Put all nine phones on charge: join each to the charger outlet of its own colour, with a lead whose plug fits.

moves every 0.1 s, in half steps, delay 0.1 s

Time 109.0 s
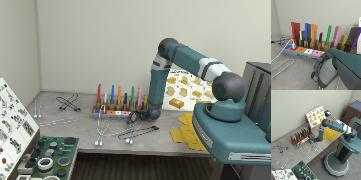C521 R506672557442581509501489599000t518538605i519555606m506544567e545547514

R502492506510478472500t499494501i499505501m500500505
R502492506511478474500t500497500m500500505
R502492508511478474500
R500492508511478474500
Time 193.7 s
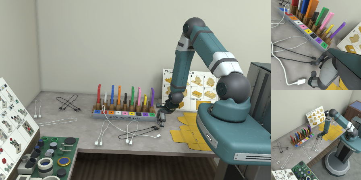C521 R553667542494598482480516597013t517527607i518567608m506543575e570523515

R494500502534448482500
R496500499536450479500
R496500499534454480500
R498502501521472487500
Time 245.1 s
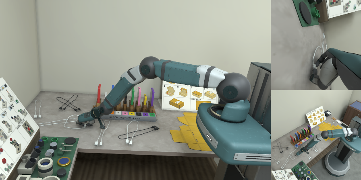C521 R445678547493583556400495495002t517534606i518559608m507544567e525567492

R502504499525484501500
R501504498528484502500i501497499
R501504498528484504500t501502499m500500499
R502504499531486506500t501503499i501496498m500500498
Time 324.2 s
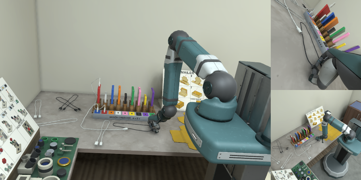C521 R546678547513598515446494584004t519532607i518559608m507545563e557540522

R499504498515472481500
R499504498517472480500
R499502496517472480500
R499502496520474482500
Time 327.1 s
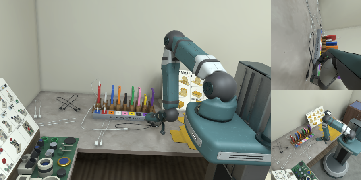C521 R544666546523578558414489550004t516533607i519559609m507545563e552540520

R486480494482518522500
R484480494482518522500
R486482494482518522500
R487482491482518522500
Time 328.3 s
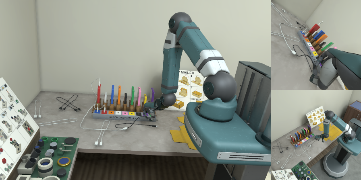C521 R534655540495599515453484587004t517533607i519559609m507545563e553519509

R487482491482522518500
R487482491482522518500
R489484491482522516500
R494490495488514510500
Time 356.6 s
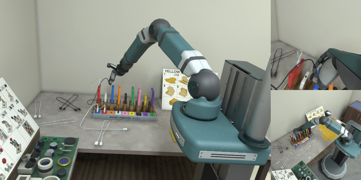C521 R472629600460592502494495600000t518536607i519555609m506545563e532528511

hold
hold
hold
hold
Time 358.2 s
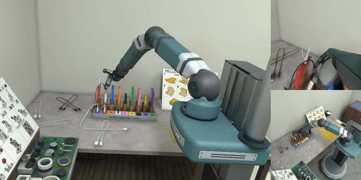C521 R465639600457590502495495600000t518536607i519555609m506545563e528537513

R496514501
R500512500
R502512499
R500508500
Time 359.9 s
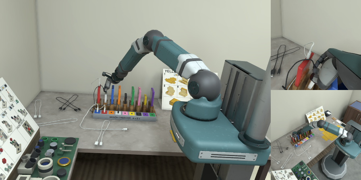C521 R465643600460592501491495599000t518536607i519555609m506545563e527541514

R506502500
R506504500499500498500
R506504500499498496500
R506504500500496494500
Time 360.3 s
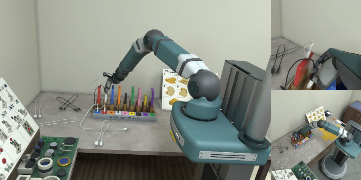C521 R466643600461592501491495599000t519536607i519555609m506545563e527541514

R506504500500494492500
R506504500500494492500
R504506499502492493500
R504504499502494493500
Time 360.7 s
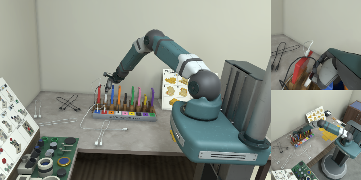C521 R468644600466594500487495599000t520536607i519555609m506545563e528541514

R502504499501496496500
hold
hold
hold
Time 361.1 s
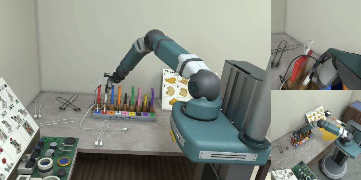C521 R468644600468595500483495598000t520536607i519555609m506545563e528541514

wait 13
Rt502527479i506475479
hold
R499506498
R499510498
R499512498499502502500
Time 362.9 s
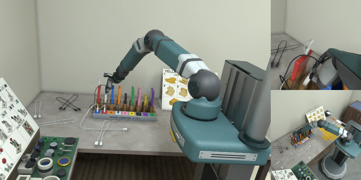C521 R468644600468595500483494598000t520536607i519555609m506545563e528541514

R499514498499504502500
R499514498500494494500
R498514499502486487500t502527478i506474478
R497512497500494494500
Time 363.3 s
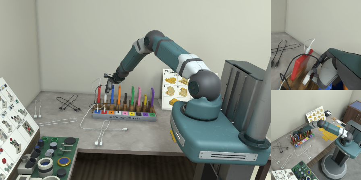C521 R468645600470595500481494598000t519536607i519555609m506545563e528541515

R499514496497506505500
R499518498
R499518496499502502500
R497518497
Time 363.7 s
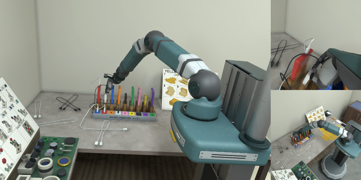C521 R469645600469595500483494598000t519536606i519555609m506545563e528542515

hold
hold
hold
hold
R499514496
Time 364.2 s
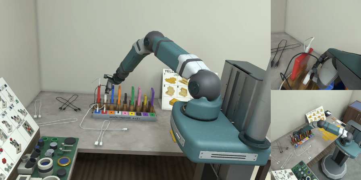C521 R468646600468595500483494598000t519536606i519555609m506545563e528542515

R499516496
hold
hold
R498508499
R499500498t502521485i505479484
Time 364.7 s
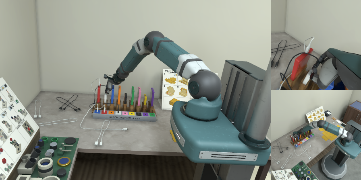C521 R468646600468595500483494598000t519536606i519555609m506545563e528542515

R500498500500500500500t500508496i501492496
Rt500499500i500501500
Rt500497500i500503500
Rt500494500i500505500
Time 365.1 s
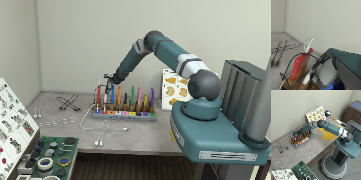C521 R468646600469595500483494598000t519536607i518556609m506545563e528542515

Rt499489500i499512499m500499505
Rt499491500i499510499m500498507
Rt499495500i499506499m500499508
R499494498t499500500m500500506
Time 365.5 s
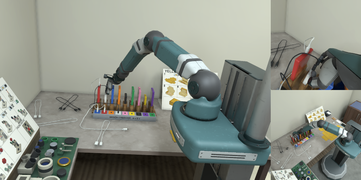C521 R468646600469595500483494598014t518526607i518567608m506543568e528542515

R502460499i500499500m500500504
R505426496m500500503
R509414481t500502500
R513418465
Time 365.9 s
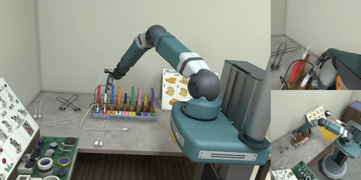C521 R469635600468595500483494598013t517526607i518566608m506543573e529535513

R514430448499498498500
R515444439499496498500
R510466457
hold
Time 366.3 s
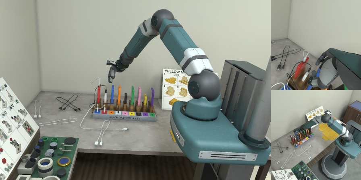C521 R473621589469595500481494598012t517528607i518566608m506543574e533518505

hold
hold
hold
R483522472499494498500t500499500i500501500
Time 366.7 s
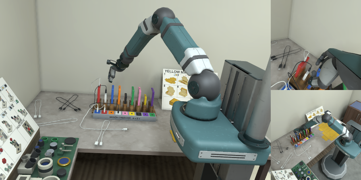C521 R472620588469595500481494598012t517528607i518566608m506543574e533516503

R465546446501486496500
R460554435503482495500
R461552432503482495500
R465552431501482496500
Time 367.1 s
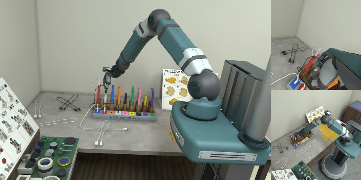C521 R466630577472596498471494595013t517527607i518567608m506543574e529518502

R465554431501482496500
R467554430503482495500
R469554430503482495500
R471552429501482496500
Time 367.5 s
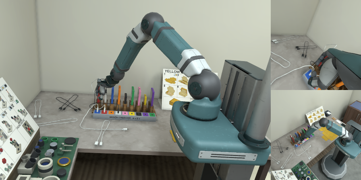C521 R459642562476597496458494590013t517527607i518567608m506543574e522522500

R474550435501484496500
R484532459501490498500
hold
R499498496
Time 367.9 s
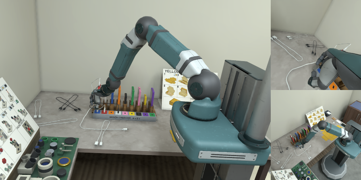C521 R455650551479598495449494586013t517527607i518567608m506543574e516527498

R499498498
hold
B499500500
B492500500
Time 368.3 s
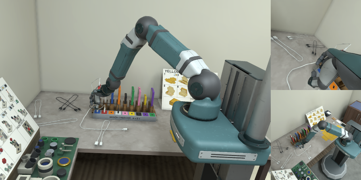C521 R455650551479598494449494586013t517527607i518567608m506543574e516526498

B480500500
B465500500
B453500499
B445500499
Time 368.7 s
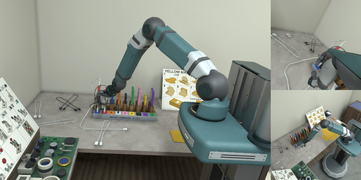C521 R465650551479598494449494586013t517527607i518567608m506543574e525526498

B442500499
B442500499
B446500499
B454500500
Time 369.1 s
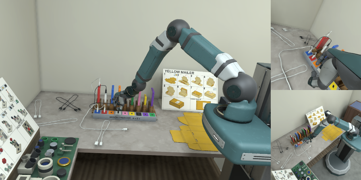C521 R491650553479598494450494586013t517527607i518567608m506543574e550526500

B466500500
B479500500
hold
hold
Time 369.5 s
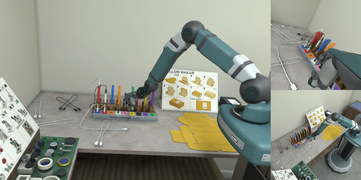C521 R505650553479598494450494586013t517527607i518567608m506543574e565526500

hold
hold
hold
R501530502497508505500
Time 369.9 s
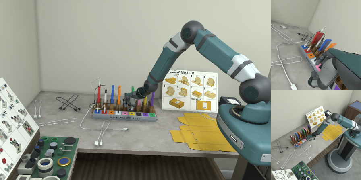C521 R504650553479598494450494586013t517527607i518567608m506543574e565526500

R497558503493514511500
R499560502493514511500
R501544504496510507500
R502522501
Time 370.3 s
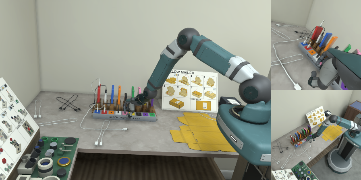C521 R503660554473596492457495590013t517527607i518567608m506543574e563534503

R500506500501502502500
hold
hold
R500530473503490495500t500498500i500502500
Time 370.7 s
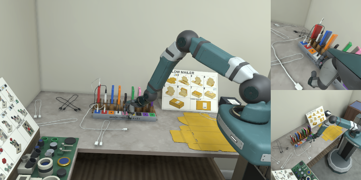C521 R503662554471595493459495591013t517527607i518567608m506543574e563537504

R499556446505480488500
R498558444505480488500
R498546459504486493500
R499536475503492497500
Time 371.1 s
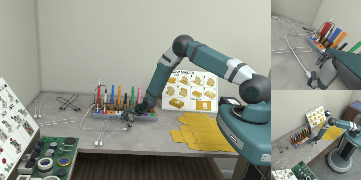C521 R504672545479597492448495585016t517525607i518569608m506543574e559542503

R499530490501496498500
R499522496
R499514498500500500500
hold
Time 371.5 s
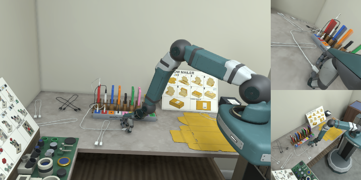C521 R503678542480598492445495583016t517525607i518569608m506543574e557547502

hold
Rt500505500i500495500
hold
Ri500495500
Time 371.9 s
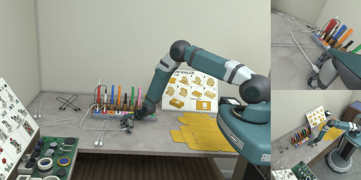C521 R503679542480598493445495583013t517527607i518567608m506543574e557548502

Ri500495500
Rt500501500i500495500
Rt501501500i501494500
Rt500503500i501494500
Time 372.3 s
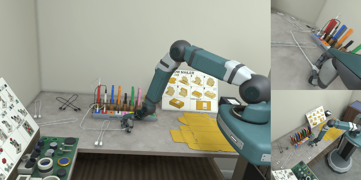C521 R503679542480598493445495583006t517531607i518561608m506543574e557548502

Rt500503500i501494500
Rt500500499i500499499
Rt500501498i500498498m500500499
Rt501504497i501496496m500500497
